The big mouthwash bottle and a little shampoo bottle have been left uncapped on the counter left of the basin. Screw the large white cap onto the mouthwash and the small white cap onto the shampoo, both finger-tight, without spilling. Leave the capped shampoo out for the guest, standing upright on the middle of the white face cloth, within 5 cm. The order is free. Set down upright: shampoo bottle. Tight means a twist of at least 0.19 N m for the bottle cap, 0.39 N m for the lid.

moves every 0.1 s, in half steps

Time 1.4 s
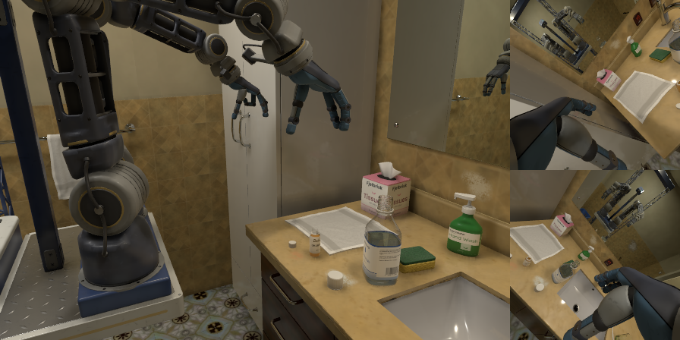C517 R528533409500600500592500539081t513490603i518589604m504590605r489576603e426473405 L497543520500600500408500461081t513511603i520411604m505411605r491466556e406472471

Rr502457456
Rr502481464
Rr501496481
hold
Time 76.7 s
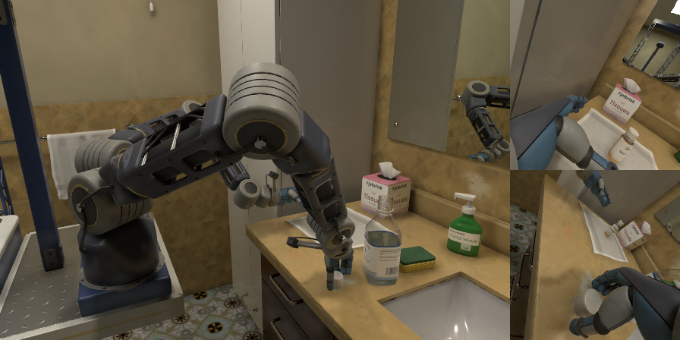C517 R546629435500600500546500589060t513503605i517575605m503576605r490577603e503520369 L545612519591523467467493406081t513531589i518391590m504390591r490390588e447549549

Rt500512500i500488500m500488500r500489500 Lt500496504m500504504
Rt500512500i500488500m500488500r500489500 Lt500496504
Rt500511500i500488500m500488500r500489500 Lt500499501i500501501m500499500
Rt500510500i500489500m500489500r500488500 Lt500495503i500503502m500501500
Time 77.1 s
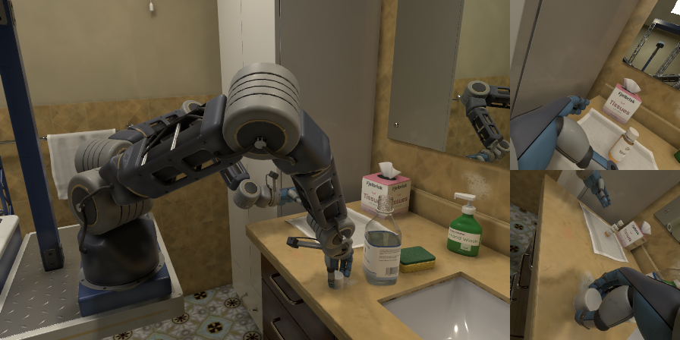C517 R546629435500600500546500589033t513516605i517561606m503562605r490563603e503520369 L545612519591523467467493406081t513527593i517395594m504394594r490395593e447549549

Rt500506500i501500500m500495500r500494499 Lt500499500i500501500m500501500
Rt500504499i500498499m500500499r500495499 Lt500495503i500504503m500504502
Rt501513497i500494498m500499499 Lt500501499i500499499m500501501
Rt501519495i499488497m500495498 Lt500498501i500501501
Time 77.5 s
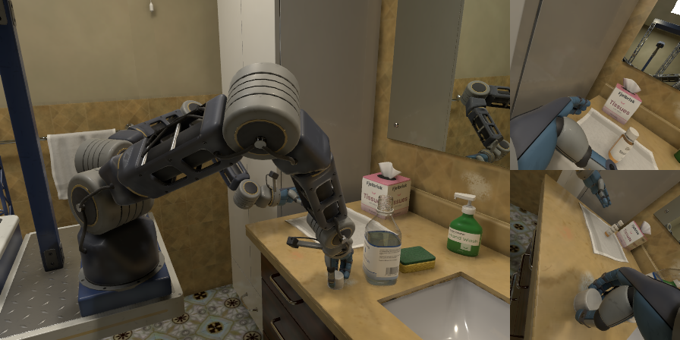C517 R546629435500600500546500589032t513517605i518561605m503561605r490556602e503520369 L545612519591523467467493406081t513525595i517398596m504396596r490395593e447549549

Rt502520494i499488497m500494498 Lt500502499i500498498
Rt502521495i499485497m501491498r500497500
Rt502520495
Li500499500
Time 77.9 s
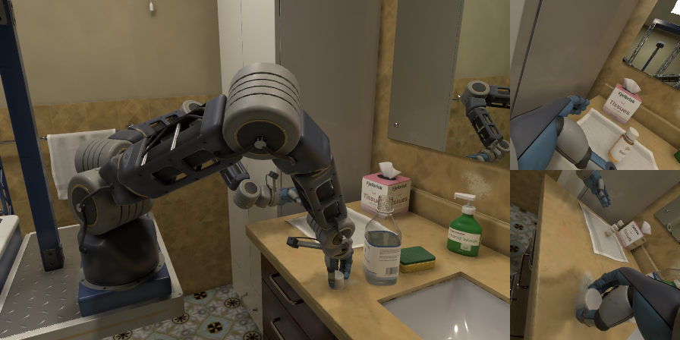C517 R546629435500600500546500589030t513517604i517560606m504561605r490554602e503520369 L545612519591523467467493406081t513526594i517396594m504396596r490395593e447549549

R499492498
R499482498500498500500
R500462500
R500444500500494500500 L498498496
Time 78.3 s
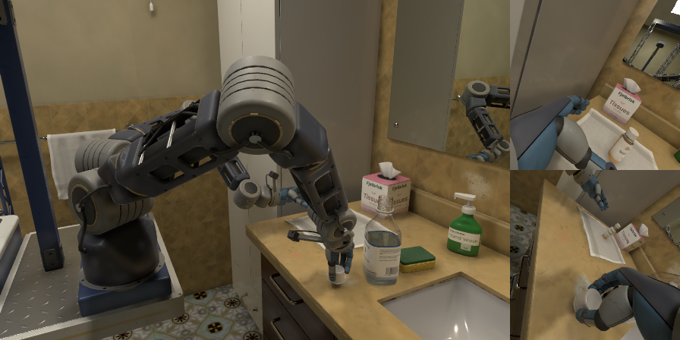C517 R546623435500600500544500590030t513517604i517560606m504560606r490553602e501518368 L545612519591523467467493406081t513526594i517396595m504396596r490395593e447549549

R504424500500486500500 L502496478502498499500
R510410503500478500500 L505494453504496498500
R512400502500474500500 L507492428504494498500
R513396501500470500500 L510492414503494497500
